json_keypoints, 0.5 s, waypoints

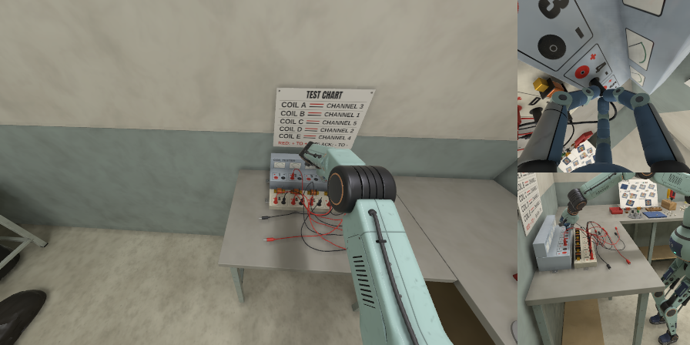R 720 -119 113, 30 -63 -71, 33 -63 70, 4, tips 0 -15 147, 6 4 143, -7 4 143. Base. Camera 54 215 691, 75 5 -66, 6 -100 0
{"arm": {"points": [683.5, -43.6, 198.1, 715.8, -111.8, 104.0, 723.7, -127.2, 121.0], "thumb": [0.0, -15.1, 146.7], "index": [5.9, 4.0, 143.0], "middle": [-7.4, 3.5, 143.0]}, "base": [0.0, 0.0, 0.000]}

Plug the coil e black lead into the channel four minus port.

{"arm": {"points": [684.0, -43.7, 186.4, 716.6, -113.3, 93.7, 723.2, -126.0, 107.7], "thumb": [0.0, -14.9, 146.3], "index": [3.7, 2.5, 140.7], "middle": [-4.0, 2.4, 140.9]}, "base": [-0.4, -0.2, 0.000]}
